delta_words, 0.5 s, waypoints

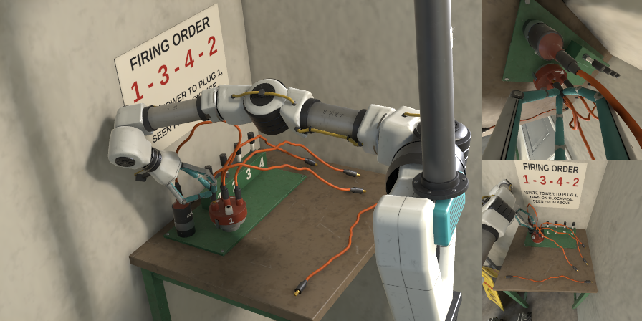R -204 987 1661, 56 71 43, 41 -69 60, 8, tips 0 -12 198, 9 4 199, -8 -1 199. Base. Camera 1125, -6 48 87, 99 13 0

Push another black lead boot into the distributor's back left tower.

R down 4 tipaway 0 close 8t500506498i486493494m517496493
